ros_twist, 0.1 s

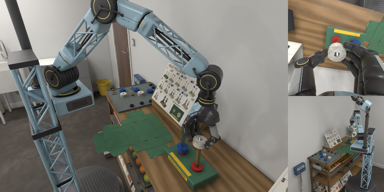R 432 -677 216, -2 1 -100, 4 100 1, 52, tips 0 -36 176, 30 30 177, 0 39 179, -30 30 177. Base. Camera -86 -1053 740, 48 75 -45, 83 -56 -5

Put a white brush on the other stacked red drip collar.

twist: {linear: {x: -0.004, y: 0.001, z: -0.119}, angular: {x: -0.05, y: -0.30, z: 0.00}}
gripper: {position: 0.037}
thumb: {thumb_x: 0.000, thumb_y: 0.000, thumb_z: 0.000}
index: {index_x: 0.000, index_y: 0.000, index_z: 0.000}
middle: {middle_x: 0.000, middle_y: 0.000, middle_z: 0.000}
ring: {ring_x: 0.000, ring_y: 0.000, ring_z: 0.000}
cmd_vel: {linear: {x: 0.000, y: 0.000}, angular: {z: 0.00}}
